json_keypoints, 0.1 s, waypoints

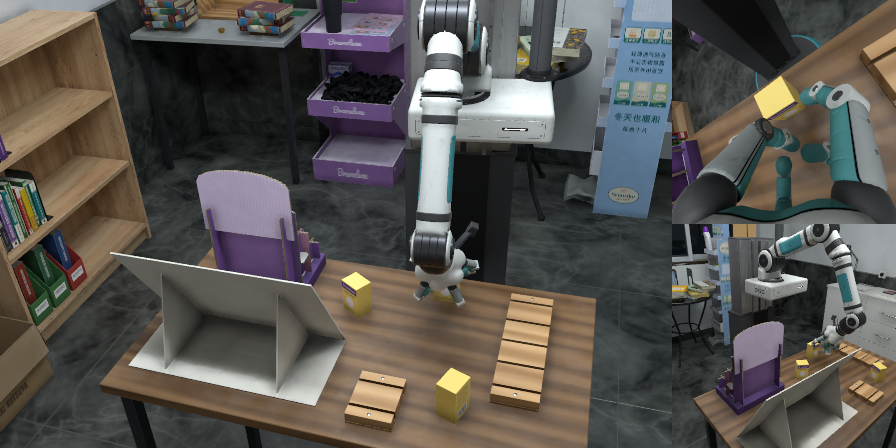R 424 1 92, -66 6 -75, 75 -5 -66, 31, tips 0 17 125, 41 -13 147, 16 22 108, -16 21 108, -41 -13 147. Base. Camera 1665 84 1035, -81 -21 -54, -21 98 -6
{"arm": {"points": [503.2, -5.3, 182.1, 405.1, 2.8, 108.9, 443.2, 0.0, 75.3], "thumb": [0.0, 16.6, 124.8], "index": [41.3, -13.4, 146.8], "middle": [15.8, 21.9, 108.5], "ring": [-15.9, 21.5, 108.0], "little": [-41.1, -13.5, 146.9]}, "base": [0.0, 0.0, 0.000]}

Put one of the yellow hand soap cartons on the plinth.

{"arm": {"points": [493.5, -7.4, 172.1, 395.6, 0.7, 98.7, 433.2, -2.0, 65.5], "thumb": [0.0, 16.2, 124.4], "index": [40.9, -13.4, 146.7], "middle": [16.2, 21.8, 108.8], "ring": [-15.9, 21.6, 107.9], "little": [-40.7, -13.5, 146.8]}, "base": [-0.1, -0.1, 0.000]}
